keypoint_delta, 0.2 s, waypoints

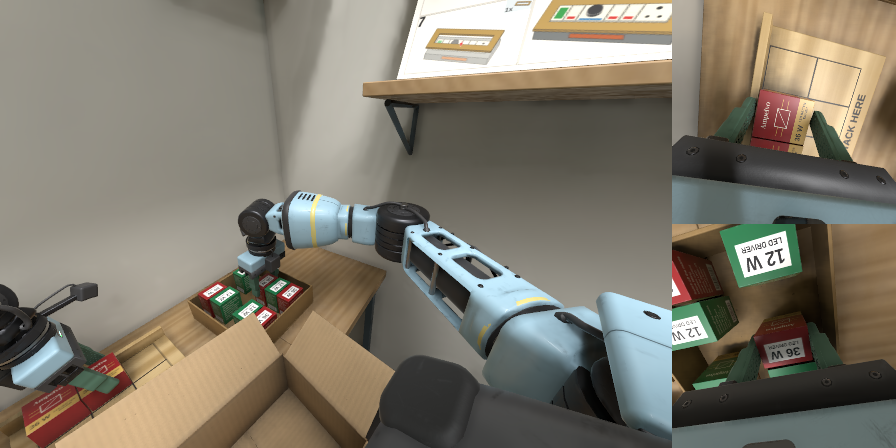R -192 417 475, -9 99 7, 52 -1 85, 53. L -424 416 246, 18 95 25, 83 0 -56, 69. Base. Camera 469, 0 44 90, 100 0 0

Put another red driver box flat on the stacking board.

R500486500504500507496500493 L500482499 B500500500
